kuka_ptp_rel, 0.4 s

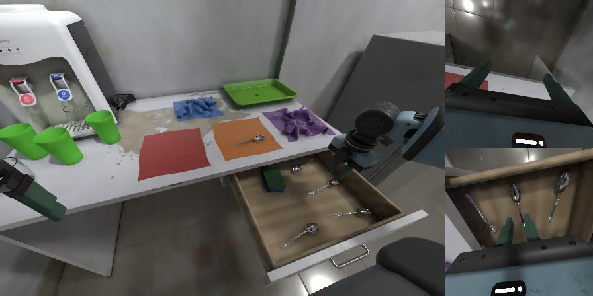R joints 104 83 -73 107 86 -86 -70, 448 -486 90, -1 -1 -100, -100 -6 1, 25. L joints 143 56 -81 123 110 -104 70, 420 242 282, 0 0 -100, 0 100 0, 110. Torso joints 237. Base. Head -17 43. Camera 244 -24 513, 70 -21 -68, -29 -96 0

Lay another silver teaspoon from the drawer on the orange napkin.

R: PTP_REL {A1 -1.05, A2 -0.20, A3 -0.54, A4 -0.65, A5 -0.59, A6 1.49, A7 -0.37}
